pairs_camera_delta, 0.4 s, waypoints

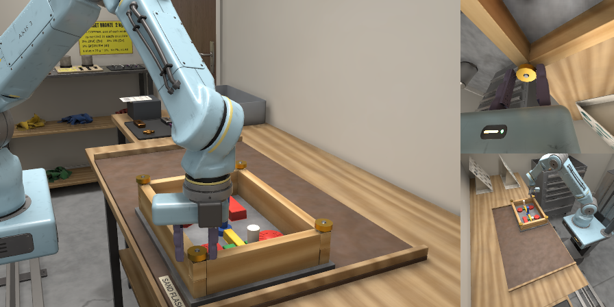R -32 142 668, -1 95 32, 99 -3 12, 36. Base. Camera 445, 1 -95 -32

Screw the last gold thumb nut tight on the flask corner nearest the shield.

position x=-8 y=-4 z=+11 rotation rx=+0.4 ry=-50.0 rz=-16.8 | base forward=+0 left=+0 turn_left=+0.0
